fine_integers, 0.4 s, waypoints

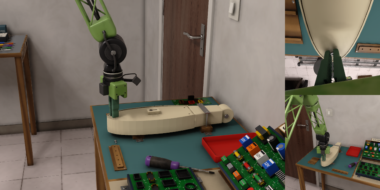R 720 -40 865, 0 0 -100, 32 -95 0, 7. Base. Camera 583 -1248 1414, 18 92 -36, 98 -19 0
72015,-3991,86502,31004,5049,9,696,0,0,0

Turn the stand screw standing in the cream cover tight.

71997,-3980,86511,31015,5047,3,2220,1,4,2
